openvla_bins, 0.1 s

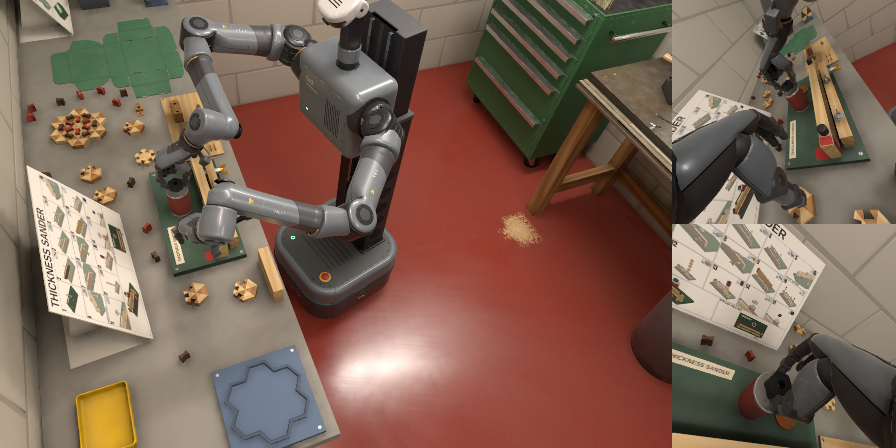R -443 -114 1424, -9 62 78, -99 3 -14, 18, tips 16 21 123, 25 66 125, 6 45 63, -14 43 56. L -325 49 1281, -8 60 80, 72 59 -37, 76, tips 16 0 124, 28 -92 125, 6 -93 125, -17 -93 121. Base. Camera 1230, 8 -60 -80

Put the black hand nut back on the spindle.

129 126 127 127 132 133 7 128 127 128 128 129 128 128 128 128 128 128 128 128 128 128 128 128 128 202 128 128 128 128 128 128 128 128 128 128 128 128 128 128 128
